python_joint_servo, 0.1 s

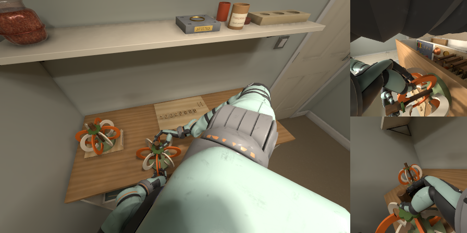R joints -12 75 -45 106 24 35 80, 274 -281 175, 12 93 -35, 99 -13 0, 19, tips 12 24 104, 17 54 105, 3 57 106. L joints 25 8 -77 95 47 -41 -64, 206 -192 115, 52 -52 -68, 72 69 2, 1, tips 11 -30 105, 17 -44 104, 1 -43 105. Torso joints 436. Base. Head -57 49. Camera 34 -67 746, 36 -55 -76, -84 -55 0
right.servo_j([-0.203, 1.316, -0.793, 1.857, 0.418, 0.614, 1.393])
right.gripper.move(0.019)
right.move_thumb(0.012, 0.024, 0.104)
right.move_index(0.017, 0.054, 0.105)
right.move_middle(0.003, 0.057, 0.106)
left.servo_j([0.444, 0.140, -1.346, 1.658, 0.813, -0.715, -1.115])
left.gripper.move(0.001)
left.move_thumb(0.011, -0.030, 0.105)
left.move_index(0.017, -0.044, 0.104)
left.move_middle(0.001, -0.043, 0.105)
torso.move(0.436)
base.move(0.000, 0.000, 0.000)
head.move(-0.994, 0.855)

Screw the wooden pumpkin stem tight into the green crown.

right.servo_j([-0.250, 1.291, -0.749, 1.869, 0.466, 0.585, 1.353])
right.gripper.move(0.004)
right.move_thumb(0.014, 0.052, 0.093)
right.move_index(0.017, 0.033, 0.096)
right.move_middle(0.004, 0.043, 0.100)
left.servo_j([0.441, 0.141, -1.345, 1.661, 0.810, -0.716, -1.113])
left.gripper.move(0.000)
left.move_thumb(0.013, -0.046, 0.099)
left.move_index(0.017, -0.039, 0.103)
left.move_middle(0.004, -0.033, 0.100)
